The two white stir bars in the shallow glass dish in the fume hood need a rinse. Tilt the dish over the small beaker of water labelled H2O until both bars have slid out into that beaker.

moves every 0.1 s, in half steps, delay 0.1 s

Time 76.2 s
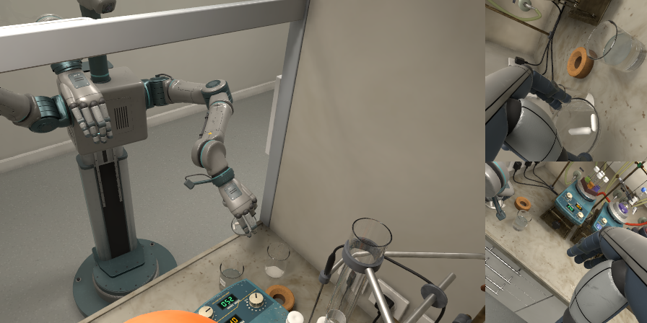C536 R422624446500600501571501429093t515490622i521603619m504605623r487605619l472601598e328617473 L515690437535592515455503589066t515493622i524413623m506412623r492472565l483469557e490645540

L488496469510540490500e495514486
L491496467510540490500e493518483
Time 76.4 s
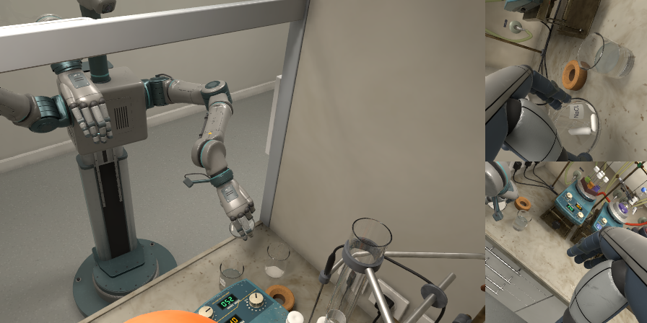C536 R422624446500600501571501429093t515490622i521603619m504605623r487605619l472601598e328617473 L514689435540591513466502594066t515493622i524413623m506412623r492472565l483469557e490645539

L495498465510540490500e488518479
L495500462510540490500
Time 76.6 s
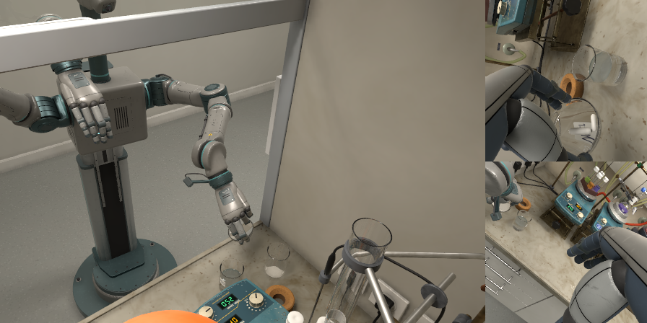C536 R422624446500600501571501429093t515490622i521603619m504605623r487605619l472601598e328617473 L513689431545589510481499598066t515493622i524413623m506412623r492472565l483469557e489647537

L498500462510536490500
L500502468507530493500
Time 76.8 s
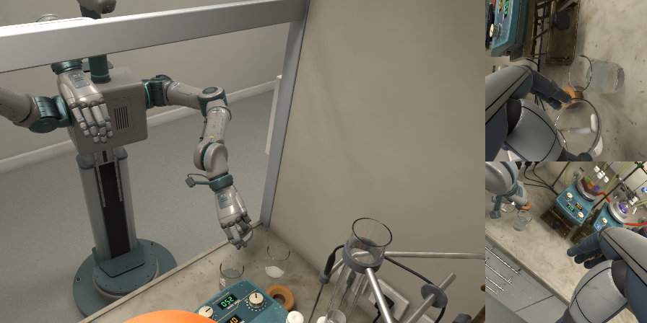C536 R422624446500600501571501429093t515490622i521603619m504605623r487605619l472601598e328617473 L513689427549587507495495600066t515493622i524413623m506412623r492472565l483469557e487649534

L502502474505524494500
L502502482505518497500
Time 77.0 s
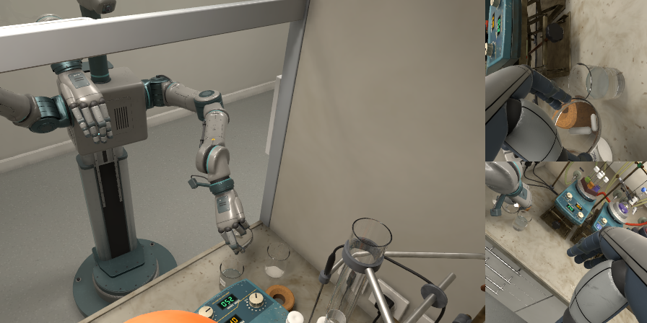C536 R422624446500600501571501429093t515490622i521603619m504605623r487605619l472601598e328617473 L513689422553585503509491599066t515493622i524413623m506412623r492472565l483469557e483651530

L501500487503510498500
hold
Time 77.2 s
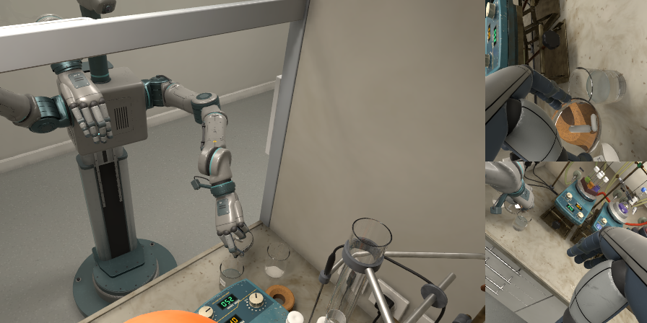C536 R422624446500600501571501429093t515490622i521603619m504605623r487605619l472601598e328617473 L513689420553585501514490598066t515493622i524413623m506412623r492472565l483469557e482651529

L499500498500502500500
hold
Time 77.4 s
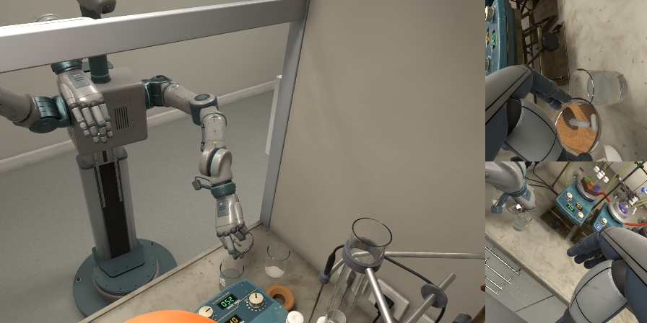C536 R422624446500600501571501429093t515490622i521603619m504605623r487605619l472601598e328617473 L513689420554584501516489598066t515493622i524413623m506412623r492472565l483469557e481652528

hold
L499500498499500496500
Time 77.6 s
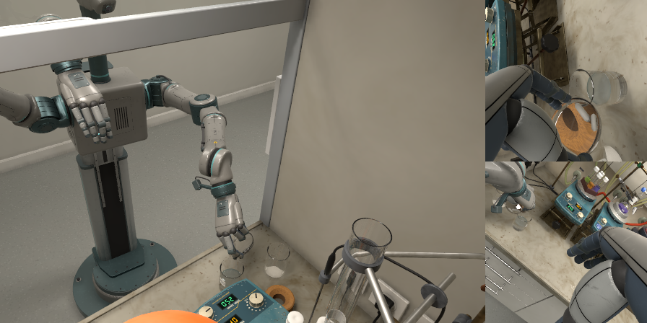C536 R422624446500600501571501429093t515490622i521603619m504605623r487605619l472601598e328617473 L513689420554584501516489598066t515493622i524413623m506412623r492472565l483469557e481652528

L499498496499500491500
L499498491500500486500
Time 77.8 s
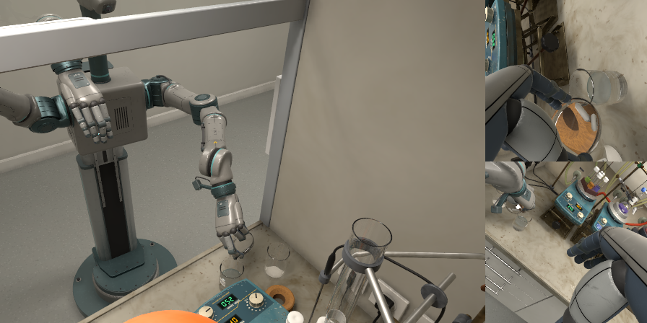C536 R422624446500600501571501429093t515490622i521603619m504605623r487605619l472601598e328617473 L513689420555584500516489598066t515493622i524413623m506412623r492472565l483469557e481652528

L496500488502500479500
L495500486502500472500
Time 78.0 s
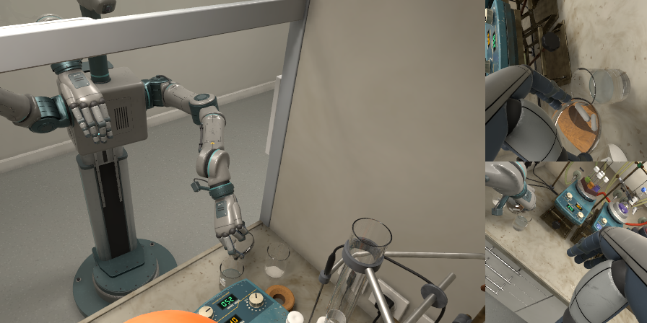C536 R422624446500600501571501429093t515490622i521603619m504605623r487605619l472601598e328617473 L513689419559581500515488598066t515493622i524413623m506412623r492472565l483469557e481651528

L496502483500500468500
L495502482500500466500
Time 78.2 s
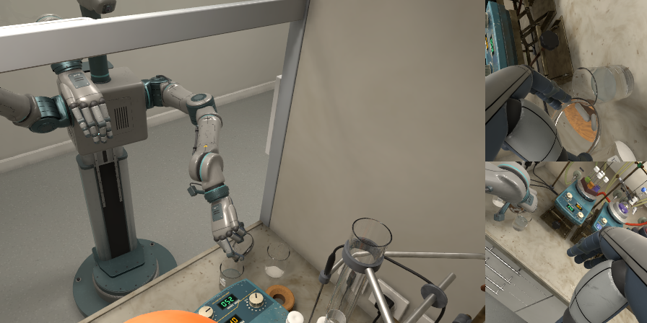C536 R422624446500600501571501429093t515490622i521603619m504605623r487605619l472601598e328617473 L513689417567574501514486598066t515493622i524413623m506412623r492472565l483469557e479651526

L495504482500500466500
L495504482500500466500e479512481
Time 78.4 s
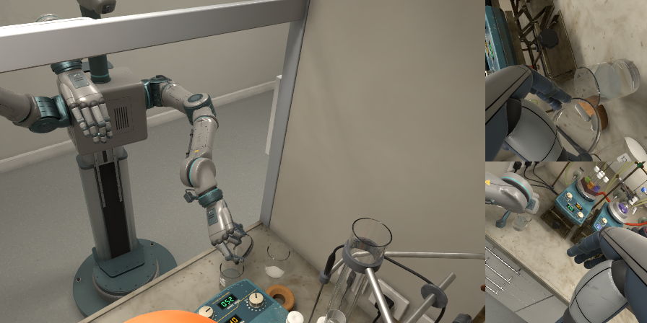C536 R422624446500600501571501429093t515490622i521603619m504605623r487605619l472601598e328617473 L513689415576565501512484598066t515493622i524413623m506412623r492472565l483469557e477651525

L495504482501500467500
L493506483501500467500
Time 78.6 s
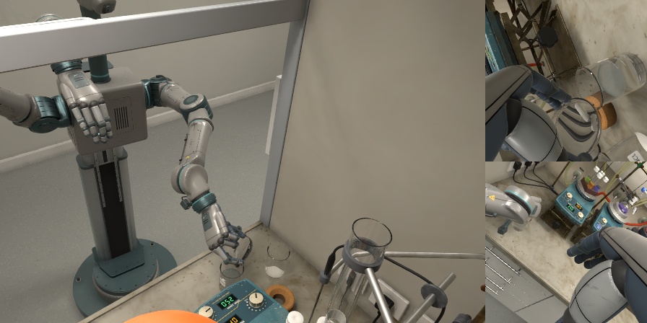C536 R422624446500600501571501429093t515490622i521603619m504605623r487605619l472601598e328617473 L513689413584555501510483598066t515493622i524413623m506412623r492472565l483469557e474652523

L495504482500500466500
L493502480502500464500
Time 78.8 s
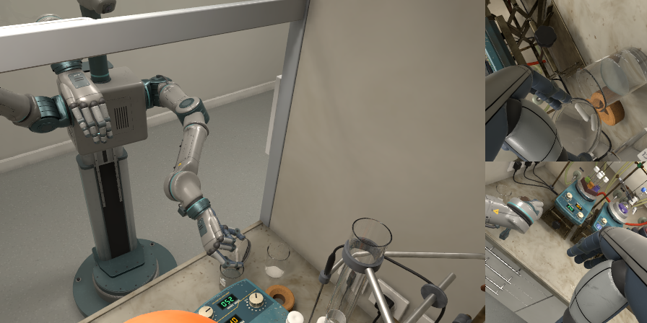C536 R422624446500600501571501429093t515490622i521603619m504605623r487605619l472601598e328617473 L512689411590544501508481598066t515493622i524413623m506412623r492472565l483469557e471653520

L495502482502500464500
L493502483501500467500
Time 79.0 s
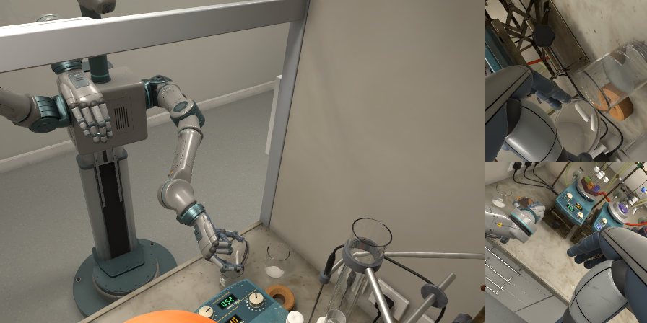C536 R422624446500600501571501429093t515490622i521603619m504605623r487605619l472601598e328617473 L512689409595531502505480598066t515493622i524413623m506412623r492472565l483469557e467655518

L492500486501500470500
L491502491500500473500
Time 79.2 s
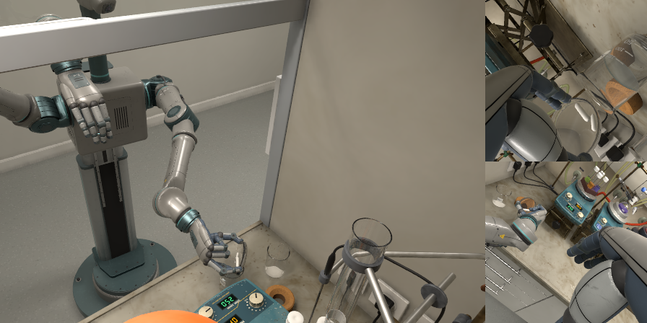C536 R422624446500600501571501429093t515490622i521603619m504605623r487605619l472601598e328617473 L511689407598519502502479598066t515493622i524413623m506412623r492472565l483469557e463658515

L493502497500500476500
L493504500501500477500
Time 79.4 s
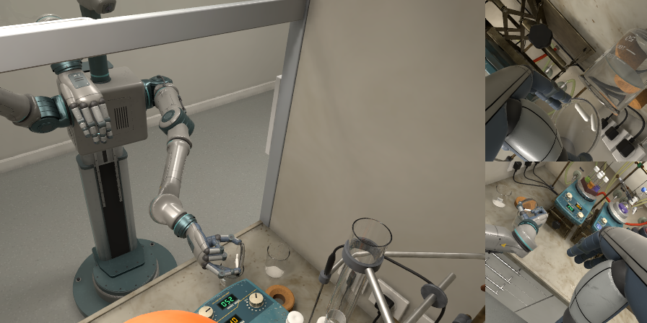C536 R422624446500600501571501429093t515490622i521603619m504605623r487605619l472601598e328617473 L510688406600509502500479598066t515493622i524413623m506412623r492472565l483469557e460661514

L493504500501500477500
L492504499501500477500
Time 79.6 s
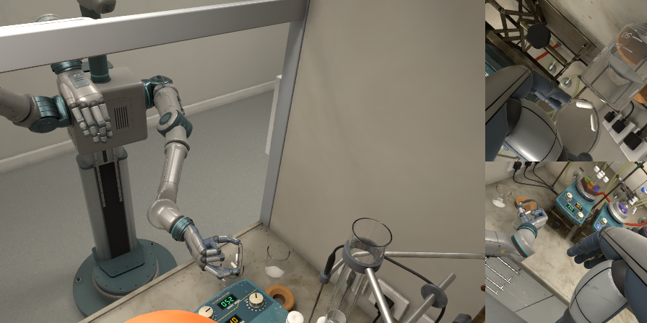C536 R422624446500600501571501429093t515490622i521603619m504605623r487605619l472601598e328617473 L510688406600500502498479598066t515493622i524413623m506412623r492472565l483469557e458662513

L493504500501500477500
L493504500501500477500
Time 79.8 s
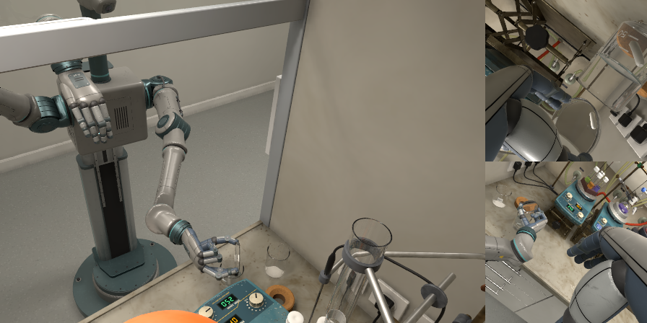C536 R422624446500600501571501429093t515490622i521603619m504605623r487605619l472601598e328617473 L508688406599489502496479598066t515493622i524413623m506412623r492472565l483469557e456665512

L496506501501500477500
L494506499501500477500
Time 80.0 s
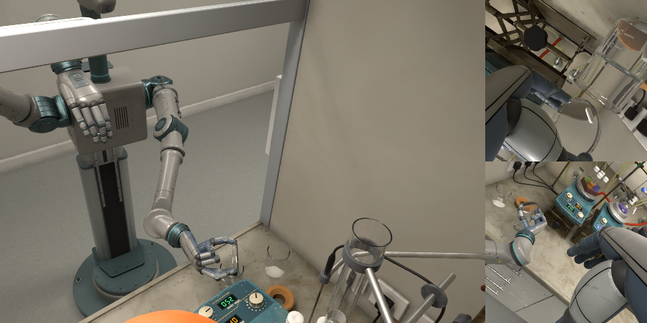C536 R422624446500600501571501429093t515490622i521603619m504605623r487605619l472601598e328617473 L508689406599483502494479598066t515493622i524413623m506412623r492472565l483469557e455667512

L493506500501500480500
L494504499501500484500
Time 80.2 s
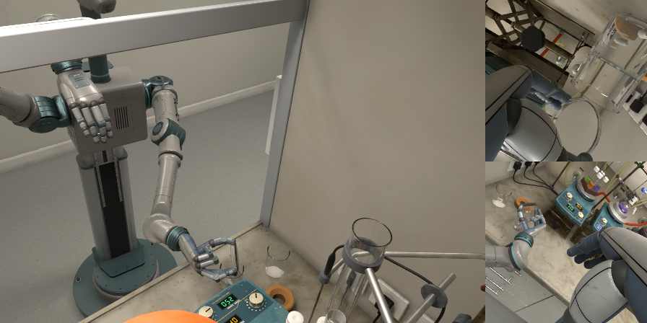C536 R422624446500600501571501429093t515490622i521603619m504605623r487605619l472601598e328617473 L507689406597474502492479597066t515493622i524413623m506412623r492472565l483469557e453670512

L497500500499500488500
hold
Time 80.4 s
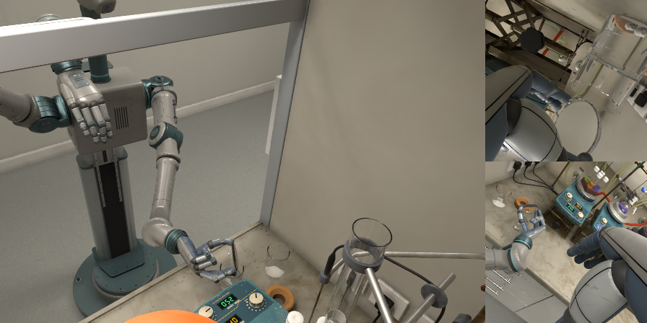C536 R422624446500600501571501429093t515490622i521603619m504605623r487605619l472601598e328617473 L507689406595468502491479597066t515493622i524413623m506412623r492472565l483469557e451673512

hold
hold
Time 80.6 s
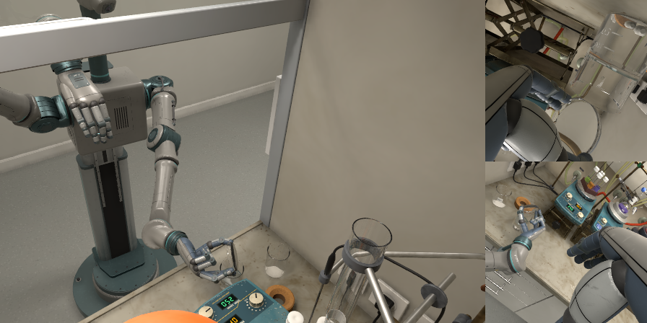C536 R422624446500600501571501429093t515490622i521603619m504605623r487605619l472601598e328617473 L506689406594466502491480598066t515493622i524413623m506412623r492472565l483469557e450675512

L500500500
hold
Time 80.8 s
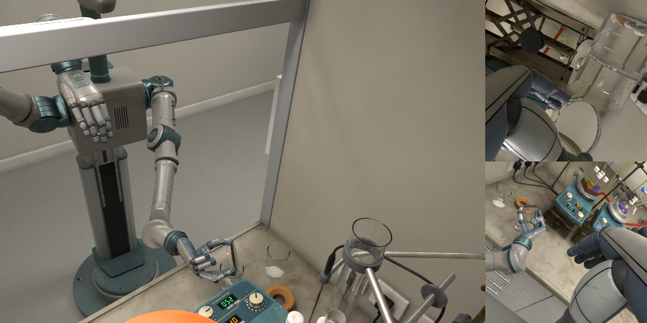C536 R422624446500600501571501429093t515490622i521603619m504605623r487605619l472601598e328617473 L506689406594466502491480598066t515493622i524413623m506412623r492472565l483469557e450675512

L503500500501500504500
L506498501501500512500
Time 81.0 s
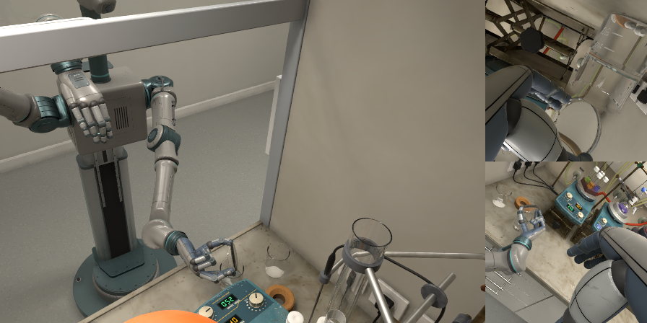C536 R422624446500600501571501429093t515490622i521603619m504605623r487605619l472601598e328617473 L506689406594466502491480598066t515493622i524413623m506412623r492472565l483469557e449675512

L508496501500500524500
L508492501500500534500
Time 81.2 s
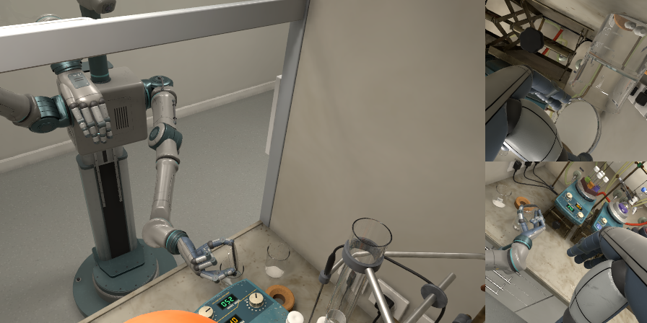C536 R422624446500600501571501429093t515490622i521603619m504605623r487605619l472601598e328617473 L507689406595470502491479597066t515493622i524413623m506412623r492472565l483469557e451672512

L511490502498500543500e537454508
L514492502497500548500
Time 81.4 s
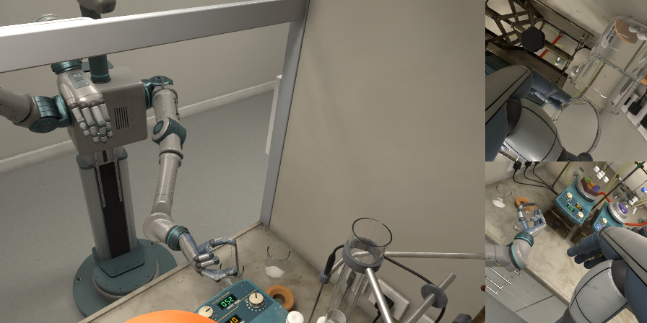C536 R422624446500600501571501429093t515490622i521603619m504605623r487605619l472601598e328617473 L508689406598482502494479598066t515493622i524413623m506412623r492472565l483469557e455667512

L516492508499500550500
L512494514500500552500
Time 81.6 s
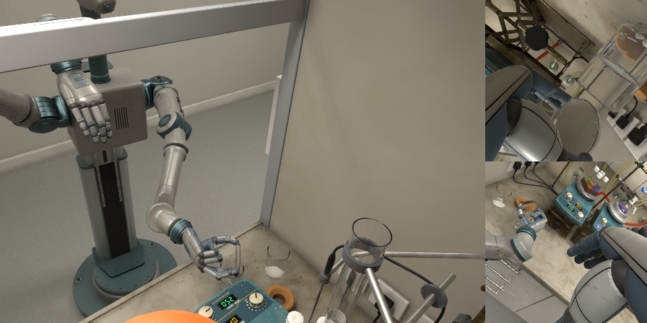C536 R422624446500600501571501429093t515490622i521603619m504605623r487605619l472601598e328617473 L509689407600501502498479598066t515493622i524413623m506412623r492472565l483469557e459662514

L509496520498500553500
L507496524497500551500
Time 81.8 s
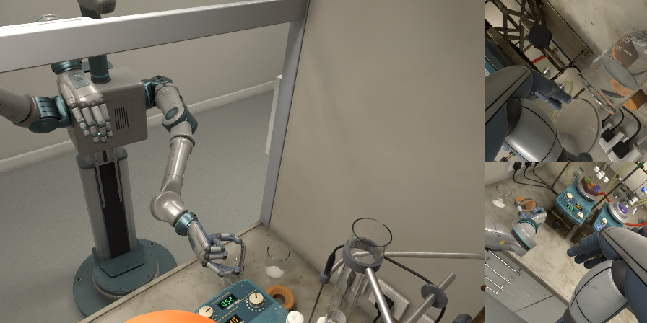C536 R422624446500600501571501429093t515490622i521603619m504605623r487605619l472601598e328617473 L511689408598520502502479598066t515493622i524413623m506412623r492472565l483469557e464657516

L507494527499500550500
L507492527500498552500e542486532
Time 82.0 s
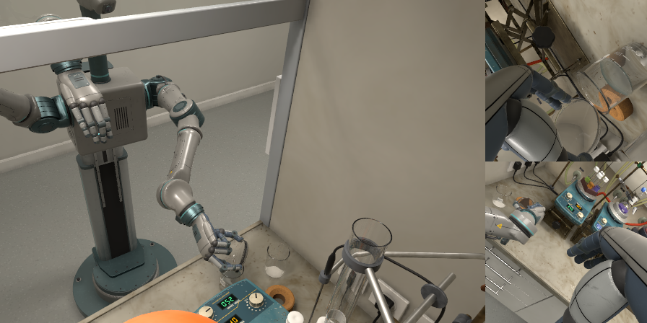C536 R422624446500600501571501429093t515490622i521603619m504605623r487605619l472601598e328617473 L511689411592539501507481598066t515493622i524413623m506412623r492472565l483469557e469653519

L507494527500498552500e538494530
L507496527497498551500e537498528
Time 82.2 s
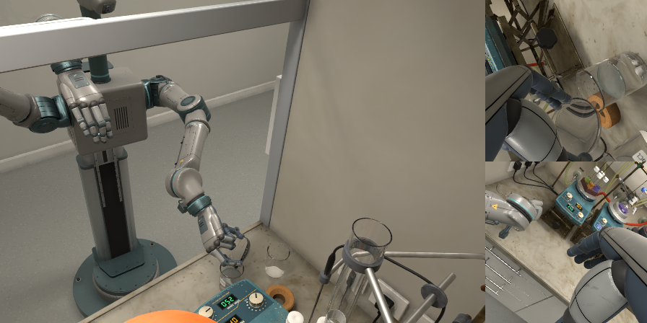C536 R422624446500600501571501429093t515490622i521603619m504605623r487605619l472601598e328617473 L512689413583556502510483598066t515493622i524413623m506412623r492472565l483469557e474651523

L506496530497496548500e533500526
L506498533497492544500e531500527
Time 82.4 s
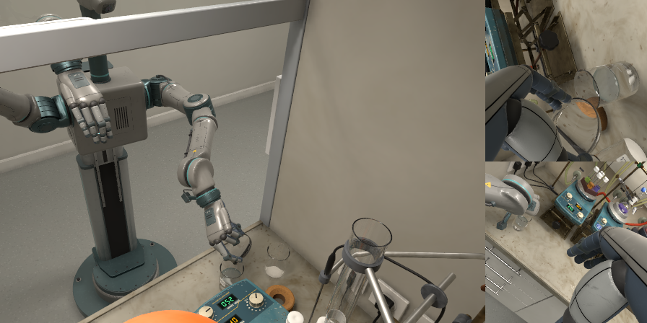C536 R422624446500600501571501429093t515490622i521603619m504605623r487605619l472601598e328617473 L512689416571571501512486598066t515493622i524413623m506412623r492472565l483469557e478651526

L503498539490478531500e538492537
L502498548488462521500
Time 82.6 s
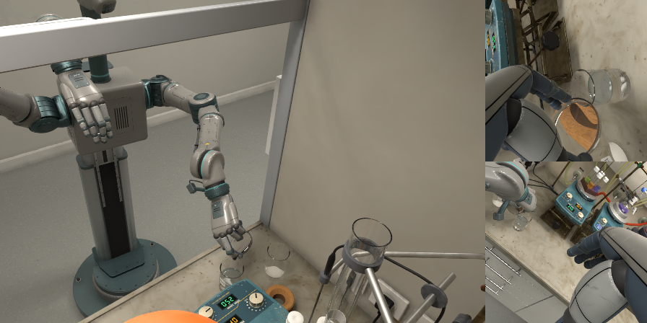C536 R422624446500600501571501429093t515490622i521603619m504605623r487605619l472601598e328617473 L512689420558582502512489599066t515493622i524413623m506412623r492472565l483469557e482651529

L503498549488454514500
L506500547488452511500
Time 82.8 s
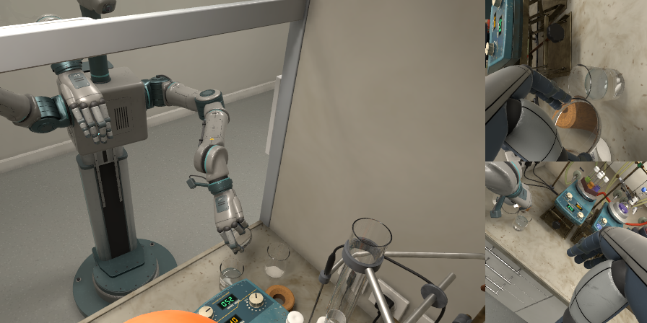C536 R422624446500600501571501429093t515490622i521603619m504605623r487605619l472601598e328617473 L512689425550586505499494600066t515493622i524413623m506412623r492472565l483469557e486649534

L510504542488452511500
L512506538488450511500t499488499i500504500r500499498e510492518
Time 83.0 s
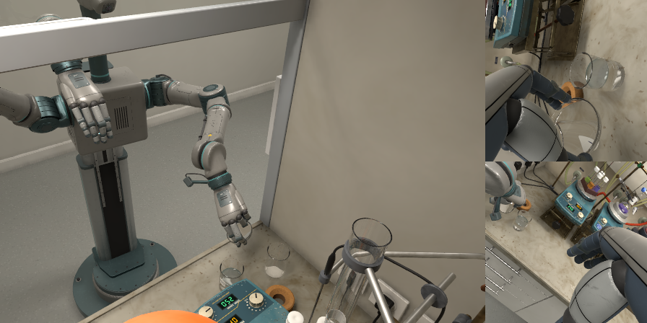C536 R422624446500600501571501429093t515490622i521603619m504605623r487605619l472601598e328617473 L512689431545589510481499598066t515493622i524413623m506412623r492472565l483469557e489646537

L516506533486452512500
L519510531488452514500
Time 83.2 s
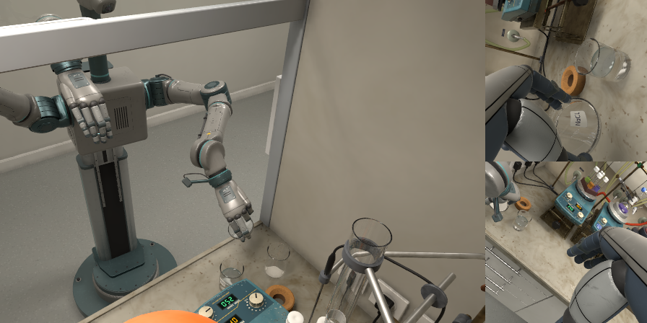C536 R422624446500600501571501429093t515490622i521603619m504605623r487605619l472601598e328617473 L513689435539591513463502593066t515493622i524413623m506412623r492472565l483469556e490645540

L522512528489452512500
L523514523488452511500
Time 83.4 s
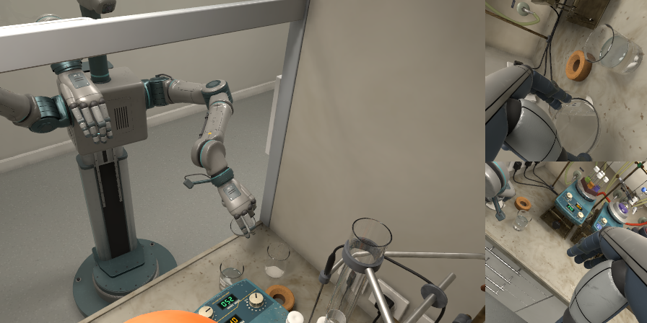C536 R422624446500600501571501429093t515490622i521603619m504605623r487605619l472601598e328617473 L515690439532594515447504584066t514493622i524413623m506412623r492471565l483469556e490644541

L527518518487452509500e497508492
L530522515488450511500e494514485
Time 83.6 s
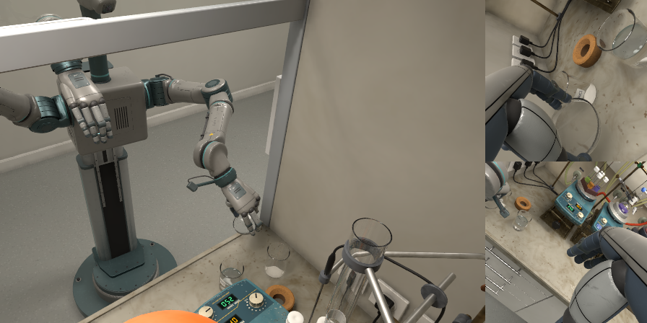C536 R422624446500600501571501429093t515490622i521603619m504605623r487605619l472601598e328617473 L518692442523596516429506570066t514493622i524413623m506412623r492471565l483469556e490645540

L532528511488452511500e490514482
L536530509487452509500e489518478
